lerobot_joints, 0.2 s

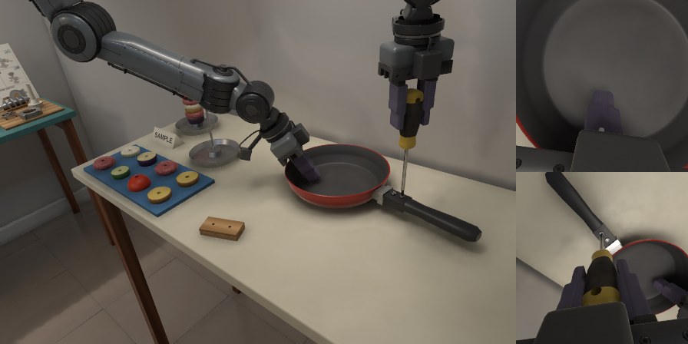R joints 85 41 -120 84 -57 -1 -111, 497 -308 202, -1 0 -100, -91 43 1, 33. L joints 13 -7 -44 54 -2 -37 7, 455 -103 21, 39 -33 -86, -65 -76 0, 0. Torso joints 694. Base. Camera -15 -672 475, 43 74 -51, 82 -56 -12
{"right_j1.pos": 84.8, "right_j2.pos": 41.2, "right_j3.pos": -120.2, "right_j4.pos": 84.3, "right_j5.pos": -56.8, "right_j6.pos": -0.5, "right_j7.pos": -110.9, "right_grip.pos": 35, "left_j1.pos": 12.9, "left_j2.pos": -6.6, "left_j3.pos": -44.3, "left_j4.pos": 54.0, "left_j5.pos": -1.9, "left_j6.pos": -37.1, "left_j7.pos": 6.8, "left_grip.pos": 0, "t1.pos": 693.6, "forward.pos": 0.0, "left.pos": 0.0, "turn_left.pos": 0.0}

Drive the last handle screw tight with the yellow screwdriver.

{"right_j1.pos": 80.9, "right_j2.pos": 43.1, "right_j3.pos": -113.9, "right_j4.pos": 84.0, "right_j5.pos": -59.3, "right_j6.pos": -3.2, "right_j7.pos": -85.1, "right_grip.pos": 24, "left_j1.pos": 13.0, "left_j2.pos": -6.7, "left_j3.pos": -44.4, "left_j4.pos": 53.0, "left_j5.pos": -1.9, "left_j6.pos": -36.8, "left_j7.pos": 6.8, "left_grip.pos": 0, "t1.pos": 693.0, "forward.pos": -0.2, "left.pos": 0.1, "turn_left.pos": 0.0}
